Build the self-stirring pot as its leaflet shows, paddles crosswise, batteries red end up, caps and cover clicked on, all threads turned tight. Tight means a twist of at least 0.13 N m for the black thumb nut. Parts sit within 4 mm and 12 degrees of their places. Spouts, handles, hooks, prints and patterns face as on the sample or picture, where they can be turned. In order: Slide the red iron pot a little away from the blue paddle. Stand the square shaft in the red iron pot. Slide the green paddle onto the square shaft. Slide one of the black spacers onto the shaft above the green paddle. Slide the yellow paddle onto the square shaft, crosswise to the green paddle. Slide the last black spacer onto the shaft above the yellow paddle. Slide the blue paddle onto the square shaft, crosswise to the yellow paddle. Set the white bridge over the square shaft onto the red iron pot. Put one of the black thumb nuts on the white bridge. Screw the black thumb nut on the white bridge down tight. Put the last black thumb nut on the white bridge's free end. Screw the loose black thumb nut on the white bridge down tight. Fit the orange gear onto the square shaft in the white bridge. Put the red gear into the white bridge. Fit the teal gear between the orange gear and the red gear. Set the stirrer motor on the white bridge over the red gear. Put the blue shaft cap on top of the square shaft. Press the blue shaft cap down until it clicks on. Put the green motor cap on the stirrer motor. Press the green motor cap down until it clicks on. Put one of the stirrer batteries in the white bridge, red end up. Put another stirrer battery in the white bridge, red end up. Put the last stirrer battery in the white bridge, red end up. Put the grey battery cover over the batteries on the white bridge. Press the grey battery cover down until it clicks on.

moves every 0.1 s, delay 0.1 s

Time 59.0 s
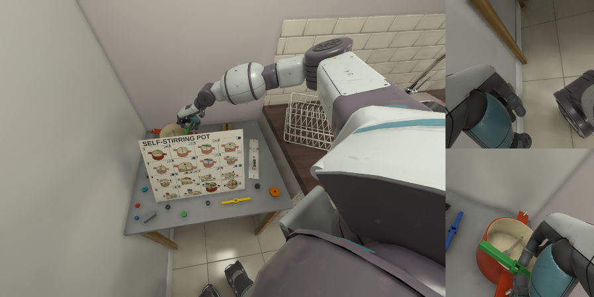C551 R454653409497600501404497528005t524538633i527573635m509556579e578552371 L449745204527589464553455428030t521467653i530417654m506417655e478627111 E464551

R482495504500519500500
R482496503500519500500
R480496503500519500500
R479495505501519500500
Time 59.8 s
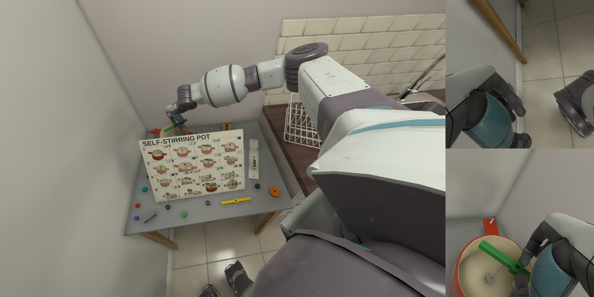C551 R437649412497600503432496573005t524538633i527573635m509556579e563556373 L449745204527589463553455428030t521467653i530417654m506417655e478627110 E464551

R483515503
R493517501
R500512500i501494498
Rt501504499i500496499m500500499
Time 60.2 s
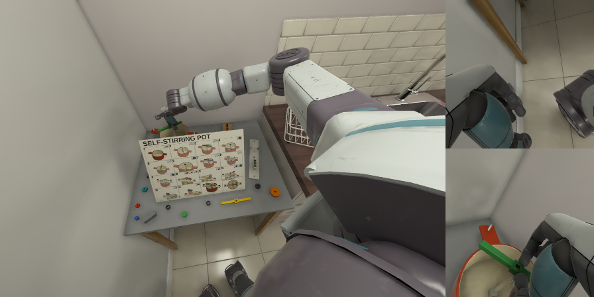C551 R430654414499600502440497580005t524538633i527573635m509556579e554560373 L449745204527589463553455428030t521467653i530417654m506417655e478627110 E464551

Rt501503500i500497499m500500501
hold
Rt501503499m500499502e499497500
Re496488502
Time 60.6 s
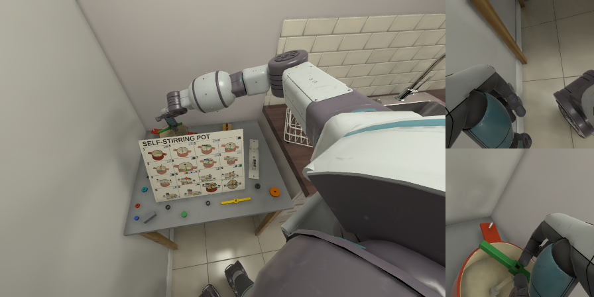C551 R430655414499600503440497580006t525538634i527573636m509556580e554561373 L449745204527589464553455428030t521467653i530417654m506417655e478627110 E464551

Re492480503
Re490476503
Re488475502
Rt501504498m500500501e487474502
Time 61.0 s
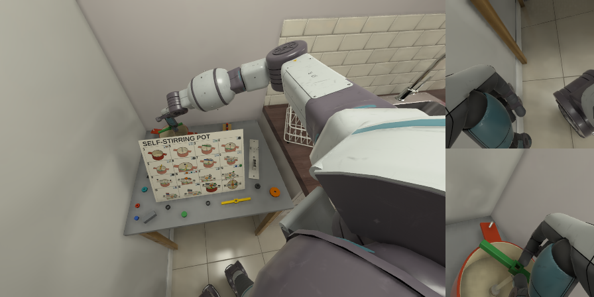C551 R430655414498600503440497580006t525538633i527573636m509555581e551554374 L449745204527589464553455428030t521467653i530417654m506417655e478627110 E464551

Re486475501
Rt500503499e489480501
hold
R501501500t500504499
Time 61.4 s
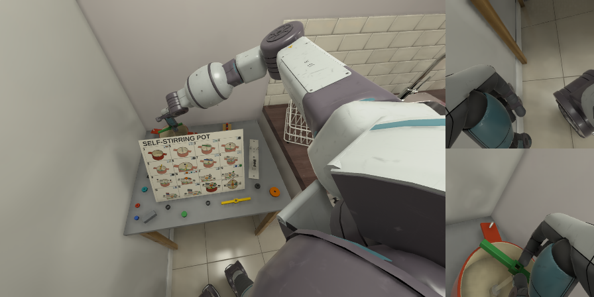C551 R429655414498600503440496580006t525538633i527573636m509555581e546545375 L449745204527589464553455428030t521467653i530417654m506417655e478627110 E464551

hold
hold
Rt501503499
R500500499500503500500
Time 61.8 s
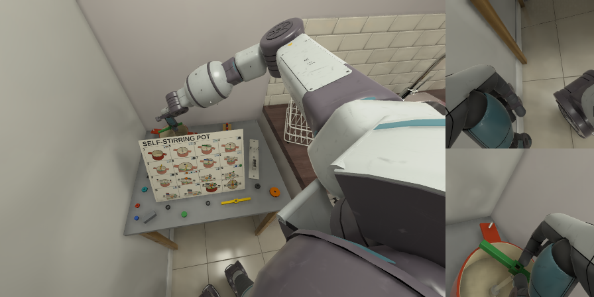C551 R430655414498600503440497580006t525538633i527573636m509555581e545544375 L449745204527589464553455428030t521467653i530417654m506417655e478627110 E464551

R502500499500509500500
R503500499500514500500
R504500499500516500500e494504500
R503500499500517501500t500504499i501496498e492502499
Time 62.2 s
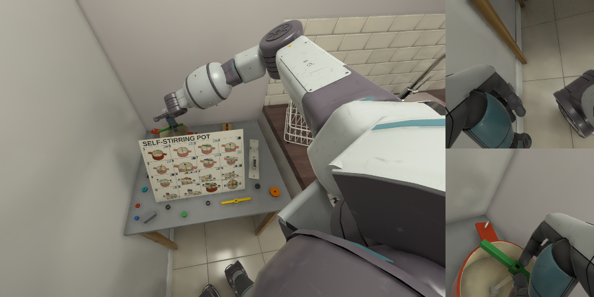C551 R430655414499600503449497586006t525538633i527573636m509555581e545545375 L449745204527589464553455428030t521467653i530417654m506417655e478627110 E464551

R502500498501518500500m500501499
R501500498501518500500t500505499i501495498m500501498
R502502498500517500500t501505498
R503503499500517500500
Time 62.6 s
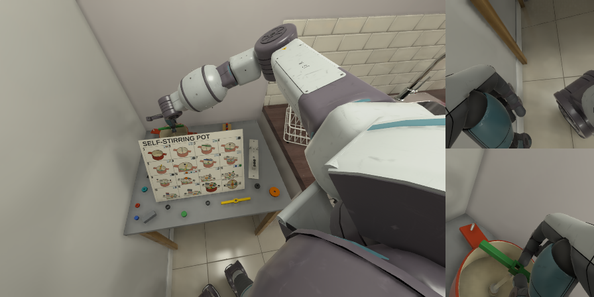C551 R431655413498600504472496596006t525538634i527573636m509556580e541547375 L449745205527589464553455428030t521467653i530417654m506417655e477627111 E464551

R501501500500517500500m500500499e485503499
R500503499500517500500i501495497
R500503500500518500500t501506498i501494497
R500505499500516499500
